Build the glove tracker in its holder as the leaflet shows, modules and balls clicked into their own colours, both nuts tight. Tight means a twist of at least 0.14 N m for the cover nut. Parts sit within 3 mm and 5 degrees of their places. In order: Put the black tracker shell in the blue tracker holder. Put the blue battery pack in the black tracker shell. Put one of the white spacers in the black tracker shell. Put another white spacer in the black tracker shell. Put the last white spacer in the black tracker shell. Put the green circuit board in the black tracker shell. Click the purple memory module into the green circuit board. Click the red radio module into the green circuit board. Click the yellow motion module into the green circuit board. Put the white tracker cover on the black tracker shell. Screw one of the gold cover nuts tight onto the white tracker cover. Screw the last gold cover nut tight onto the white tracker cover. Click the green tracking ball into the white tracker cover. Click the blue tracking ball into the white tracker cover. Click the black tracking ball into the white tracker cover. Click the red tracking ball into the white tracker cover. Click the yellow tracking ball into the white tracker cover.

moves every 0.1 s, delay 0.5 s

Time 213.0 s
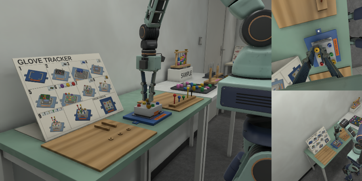C513 R514564496500600500575500434020e542424449

R499502499500558499500
R499502499499550499500
R499502499499538499500e487512487
R499502499500522499500
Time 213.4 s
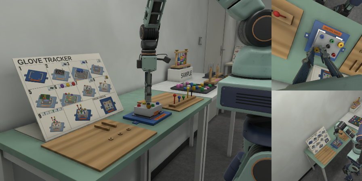C513 R514564495500600499496499400020e535427442

hold
hold
hold
R500500500500500500500
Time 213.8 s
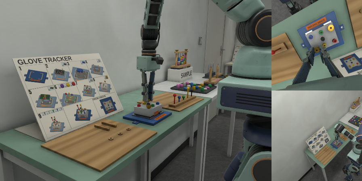C513 R514564495500600499426499433020e530431436

hold
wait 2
R500500500500500500515
R500500500500500500507
hold
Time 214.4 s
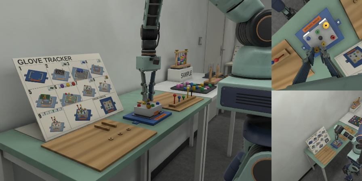C513 R514564495500600499418500443020e528433433

hold
R499501500500493500500
R499501499500479500500
R500501499500465500500
R501501499500452500500
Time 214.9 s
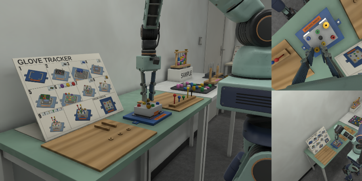C513 R514563495500600499418500443027e528433433

R501501500500444501500
R502500500500442501500
R501500501500441500500
R501501501500441500500
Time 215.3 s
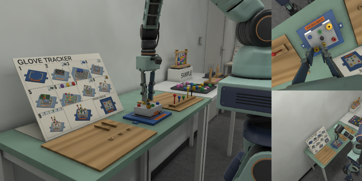C513 R514563495500600499432500427027e528432434

R500500502500440501500
R500499501500440501500
R499499501501440501500
R499500501500440500500
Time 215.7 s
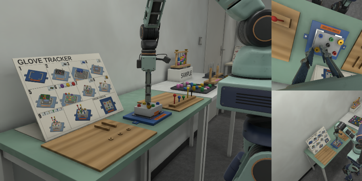C513 R514564495501600500507500400027e534427441

R500500501500440500500
R499499501500441501500
R499499500500441501500
R499500500500441500500
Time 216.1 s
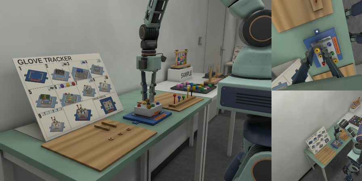C513 R514564496500600501583500444027e540424448

R499500500500441500500
R498500500500440500500
R499500500500442500500
R499500499500441500500
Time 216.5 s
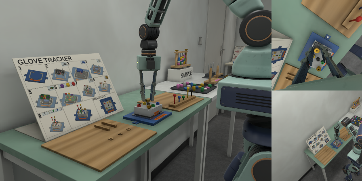C513 R514564496499600501596500530027e546422455

R500500499500442501500
R500500499500441500500
R501501499500440500500
R500500499500441500500
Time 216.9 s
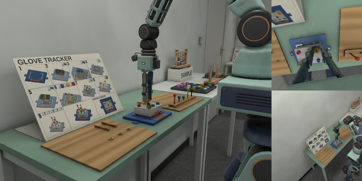C513 R513564496499600501536500593027e552421461

R501500499500441500500
R501500499500442500500
R501500499500441500500
R501500499500441500500
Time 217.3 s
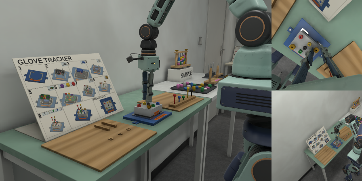C513 R513564495499600500451500587027e558422468

R501500499499441500500
R501500500499441500500
R501501500500444500500
R501501500500454500500
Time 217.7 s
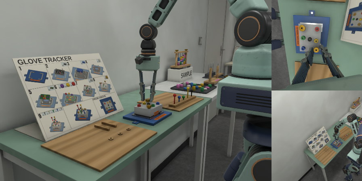C513 R513563495499600499401499516027e564423475

R501501500500467500489
R500501501500484500500
hold
R499501500500500500500
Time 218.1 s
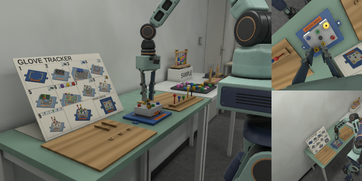C513 R514563494500600499425499434027e570426483

hold
R500500500500500500494
hold
hold
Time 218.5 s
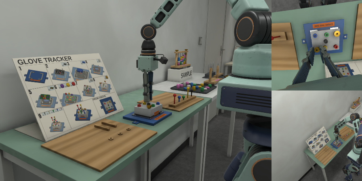C513 R514564494501600499458500409020e573429487

R499501499500515500500
R499501499500532500500
R499501499500545500500
R499501500500555500500
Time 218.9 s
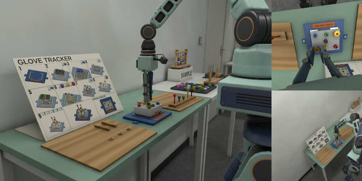C513 R514564494501600499458500409020e573429487

R498501500500560500500
R498500500501559500500
R498500501501559500500
R499500501500560500500
